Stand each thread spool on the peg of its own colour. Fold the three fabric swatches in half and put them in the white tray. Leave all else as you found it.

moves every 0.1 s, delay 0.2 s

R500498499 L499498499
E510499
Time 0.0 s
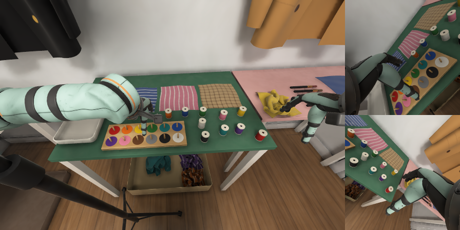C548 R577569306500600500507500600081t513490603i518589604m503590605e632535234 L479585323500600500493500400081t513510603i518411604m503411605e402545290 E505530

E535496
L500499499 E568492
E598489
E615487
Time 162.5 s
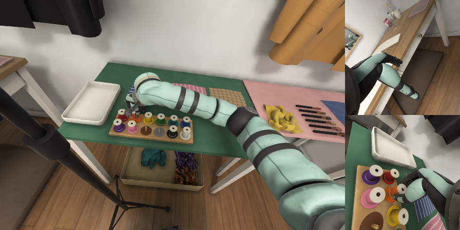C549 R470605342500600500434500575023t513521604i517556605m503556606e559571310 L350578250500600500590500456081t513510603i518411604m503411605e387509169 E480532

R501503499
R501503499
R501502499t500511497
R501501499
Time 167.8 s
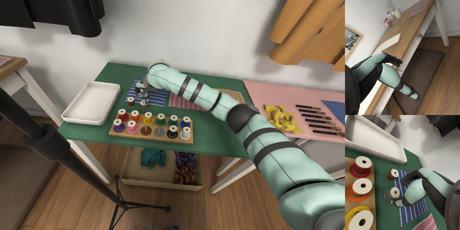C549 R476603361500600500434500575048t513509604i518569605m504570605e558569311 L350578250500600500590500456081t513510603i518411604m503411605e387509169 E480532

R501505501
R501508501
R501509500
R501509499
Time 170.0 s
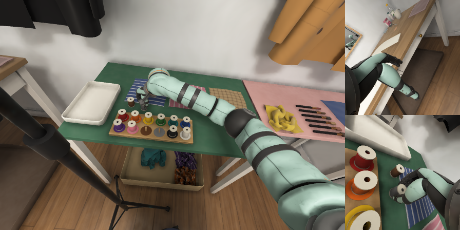C549 R476611362500600500434500575025t513519605i517557606m504557605e558573310 L350578250500600500590500456081t513510603i518411604m503411605e387509169 E480532

Rt500508498i500496499m500499499
Rt500513497i499493498m500499499
Rm500497499
Rm500496499
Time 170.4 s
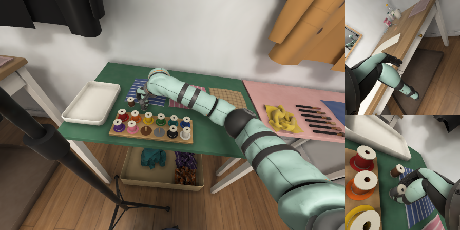C549 R476612362500600500434500575023t513520604i518556605m504557605e558573310 L350578250500600500590500456081t513510603i518411604m503411605e387509169 E480532

hold
hold
R501496499
R501494499
R501490500
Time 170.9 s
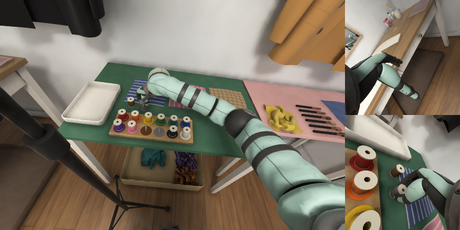C549 R476611362500600500434500575022t513521604i517555605m503556605e558572310 L350578250500600500590500456081t513510603i518411604m503411605e387509169 E480532

R501485500
R501480499
R501477499
R502473498
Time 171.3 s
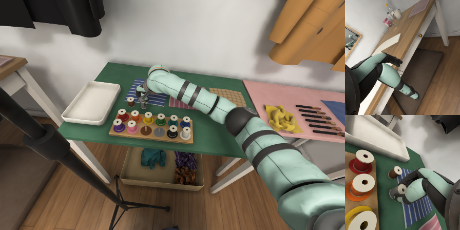C549 R476608362500600500434500575022t513521604i517555605m503556605e558571311 L350578250500600500590500456081t513510603i518411604m503411605e387509169 E480532

R504471494
R510477484
R516486472
R520493466
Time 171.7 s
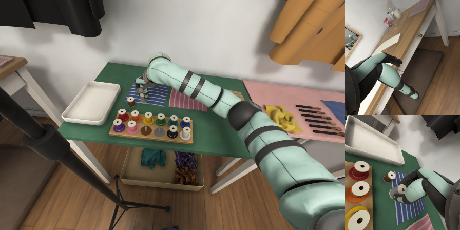C549 R477596360500600500434500575022t513521604i517555605m503556605e561565312 L350578250500600500590500456081t513510603i518411604m503411605e387509169 E480532

R522498464
R522500463
R521500464
R519500467
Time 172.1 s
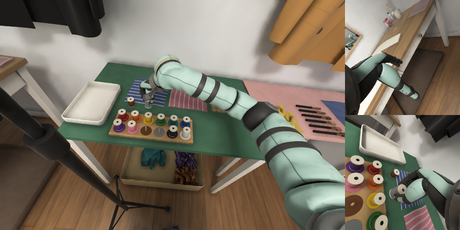C549 R484593347500600501434499575022t513521604i517555605m503556605e571565311 L350578250500600500590500456081t513510603i518411604m503411605e387509169 E480532

R517500471
R514501475
R512502479
R509506485
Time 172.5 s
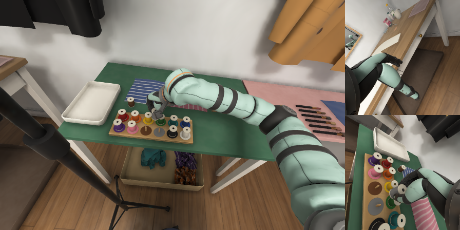C549 R493594332500600501434499575022t513521604i517555605m503556605e583565307 L350578250500600500590500456081t513510603i518411604m503411605e387509170 E480532

R505508492
R502507496
R501505498
hold
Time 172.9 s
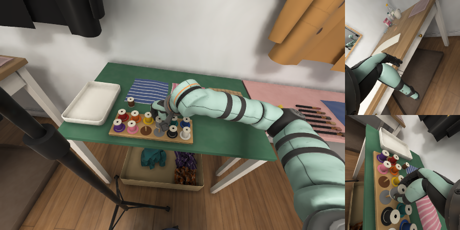C549 R496597326500600500434500575022t513521604i517555605m503556605e585566306 L350578250500600500590500456081t513510603i518411604m503411605e386509170 E480532

hold
hold
R501500500
R501502501
R501504500
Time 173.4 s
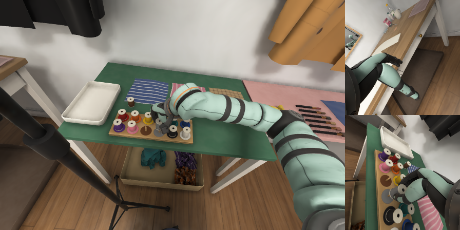C549 R496598326500600500434500575022t513521604i517555605m503556605e585567306 L350578250500600500590500456081t513510603i518411604m503411605e387509170 E480532

R501504500
R501504500
R501504499
R501504499
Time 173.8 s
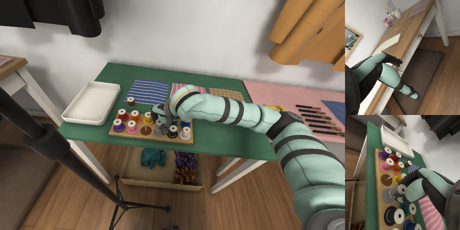C549 R496601327500600500434500575022t513521604i517555605m503556605e585568305 L350578250500600500590500456081t513510603i518411604m503411605e387509170 E480532

R501504499
R501504499
R501504499
R501504499
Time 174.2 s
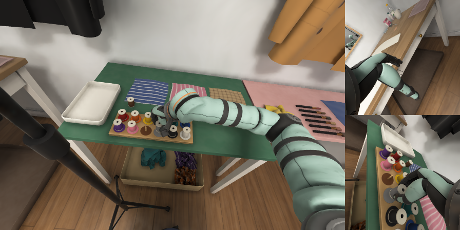C549 R496603327500600500434500575022t513521604i517555605m503556605e586569305 L350578250500600500590500456081t513510603i518411604m503411605e387509170 E480532

R501504499
R501504499
R501504499
R501503499
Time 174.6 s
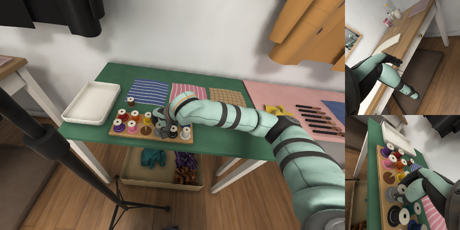C549 R496605327500600500434500575022t513521604i517555605m503556605e586571304 L350578250500600500590500456081t513510603i518411604m503411605e387509170 E480532

R501503499
hold
hold
hold
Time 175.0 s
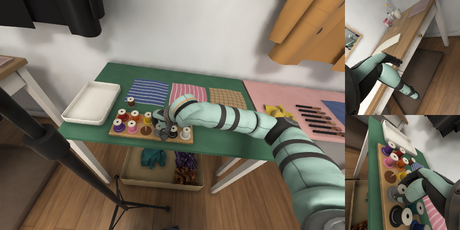C549 R496607326500600500434500575022t513521604i517555605m503556605e586572304 L350578250500600500590500456081t513510603i518411604m503411605e387509170 E480532

Rt500505499i500497499m500498499
Rt501500500i500499500m500499500
Rt500499500i500501500m500501500
Rt500498500i500502500m500502500
R500499499t500498500i500502500m500503500
Rt500497500i500503500m500503500
Rt500492500i500509500m500509500
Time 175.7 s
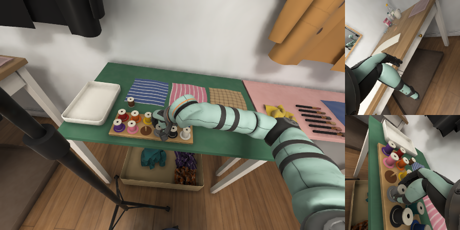C549 R496608326500600500434500575026t513519604i517557605m503558605e586572304 L350578250500600500590500456081t513510603i518411604m503411605e387509169 E480532

Rt500491500i500511500m500510500
hold
Ri500505500
hold
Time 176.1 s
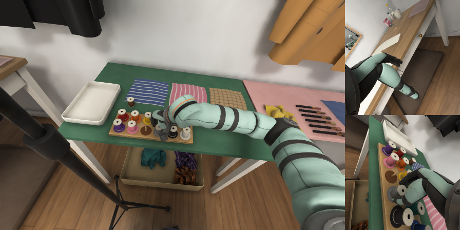C549 R496608326500600500434500575042t513512604i517566605m503567606e586572304 L350578250500600500590500456081t513510603i518411604m503411605e387509170 E480532

hold
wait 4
R501497500
R501495500
R501493499
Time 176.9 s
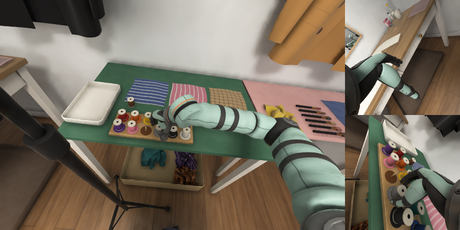C549 R496608326500600500434500575047t513509604i518569605m503570605e586572304 L350578250500600500590500456081t513510603i518411604m503411605e387509170 E480532

R501490499
R501488499
R501487499
R501487499
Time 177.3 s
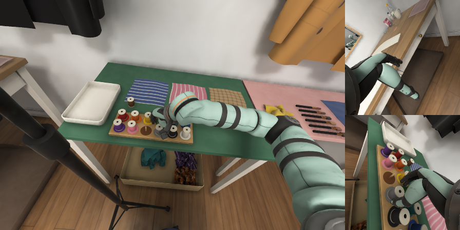C549 R496604326500600500434500575047t513509604i518569605m503570605e586570304 L350578250500600500590500456081t513510603i518411604m503411605e387509170 E480532

R501489499
R501492500
R501495500
hold
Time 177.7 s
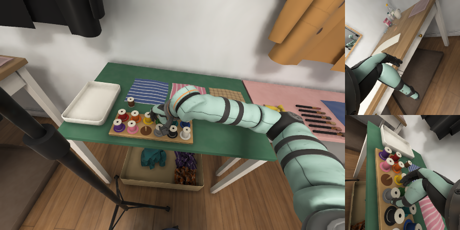C549 R496600326500600500434500575047t513509604i518569605m503570605e586567305 L350578250500600500590500456081t513510603i518411604m503411605e387509170 E480532

hold
R499498501
R497497503
R495496506
R492495509
